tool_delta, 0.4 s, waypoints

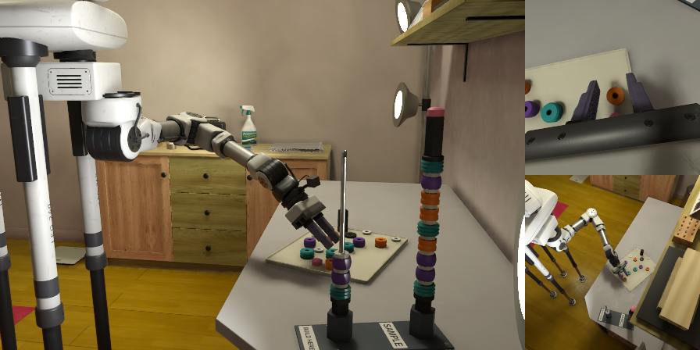R 167 417 1171, 64 67 -37, -49 -1 -87, 40. Base. Camera 499, 0 21 98, 100 1 0

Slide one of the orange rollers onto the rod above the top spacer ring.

R459496535501500499500 B500500500
